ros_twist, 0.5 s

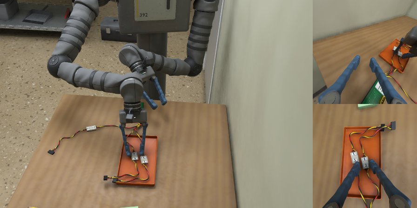R 599 -136 24, 43 -1 -90, 0 -100 1, 31. L 393 -19 82, 74 42 -53, 49 -87 1, 33. Camera 1490 -184 971, -77 11 -63, 13 99 1

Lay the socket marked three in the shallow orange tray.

right_twist: {linear: {x: 0.005, y: 0.025, z: 0.003}, angular: {x: 0.00, y: 0.00, z: 0.00}}
right_gripper: {position: 0.031}
left_twist: {linear: {x: 0.000, y: 0.000, z: 0.000}, angular: {x: 0.00, y: 0.00, z: 0.00}}
left_gripper: {position: 0.033}
